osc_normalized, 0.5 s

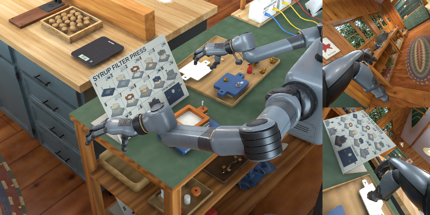R 620 -215 121, 43 2 -90, 81 45 39, 61, tips 17 8 124, 27 85 125, 6 85 125, -13 40 67. L 546 511 269, 38 25 -89, -77 -46 -45, 96, tips 17 13 122, 29 -106 123, 6 -107 125, -18 -107 121. Base. Camera -220 1238 1294, 46 -61 -65, -81 -58 -3

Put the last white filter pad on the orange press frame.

[0.256, -0.458, -0.195, 0.092, 0.333, -0.438, -0.26, 0.000, 0.000, 0.000, 0.000, 0.000, 0.000, 0.000, 0.000, 0.000, 0.000, 0.000, 0.000, 0.000, 0.000, 0.000, 0.000, 0.000, 0.000, -1.00, 0.000, 0.000, 0.000, 0.000, 0.000, 0.000, 0.000, 0.000, 0.000, 0.000, 0.000, 0.000, 0.000, 0.000, 0.000]
